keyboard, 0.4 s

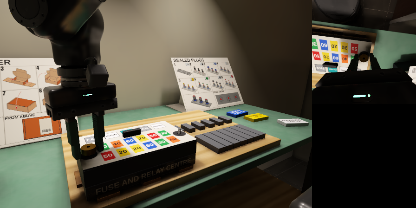R -129 168 321, 0 100 1, -75 1 -66, 33. Camera 270, 0 25 97, 100 0 0

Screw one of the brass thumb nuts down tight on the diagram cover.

> q26
